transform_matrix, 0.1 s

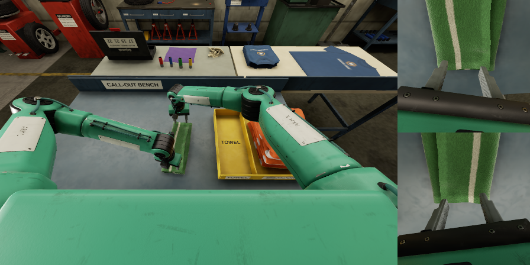R 639 111 860, -1 1 -100, -9 100 2, 56. L 358 136 858, 0 2 -100, -29 -96 -2, 56. Base. Head 0 56. Camera 127 2 1497, 56 0 -83, 0 -100 0
right matrix: -0.995 -0.095 -0.010 0.639 -0.095 0.995 0.014 0.111 0.009 0.015 -1.000 0.860; gripper: 0.056
left matrix: 0.958 -0.287 -0.001 0.358 -0.287 -0.958 0.021 0.136 -0.007 -0.020 -1.000 0.858; gripper: 0.056
base: 0.000 0.000 0.000
head: 0.001 0.976

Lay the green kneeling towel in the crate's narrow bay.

right matrix: -1.000 0.017 -0.009 0.640 0.017 1.000 0.011 0.112 0.009 0.011 -1.000 0.846
left matrix: 0.985 -0.175 0.005 0.358 -0.175 -0.984 0.013 0.137 0.002 -0.013 -1.000 0.845
